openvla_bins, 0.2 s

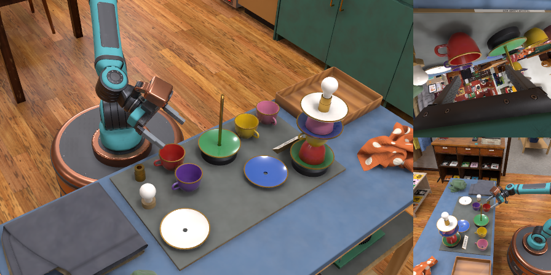R -106 -15 1357, 78 63 4, 50 -66 57, 100. Camera 1022, 3 -74 -67

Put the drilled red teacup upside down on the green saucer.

119 142 126 119 98 108 233
